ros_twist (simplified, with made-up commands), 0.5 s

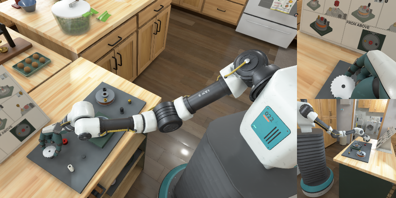R 729 -270 59, 37 44 -82, 76 -65 0, 25, tips 15 18 124, 15 73 125, 6 44 64, -10 41 57, -22 41 52. Camera 505 149 798, -24 -59 -77, -95 31 6

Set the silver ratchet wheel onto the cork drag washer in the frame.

twist: {linear: {x: -0.189, y: -0.063, z: 0.080}, angular: {x: 0.00, y: 0.00, z: -0.32}}
gripper: {position: 0.011}
thumb: {thumb_x: 0.000, thumb_y: 0.000, thumb_z: 0.000}
index: {index_x: 0.000, index_y: 0.000, index_z: 0.000}
middle: {middle_x: 0.000, middle_y: 0.000, middle_z: 0.000}
ring: {ring_x: -0.002, ring_y: 0.003, ring_z: -0.001}
little: {little_x: -0.001, little_y: 0.003, little_z: -0.003}
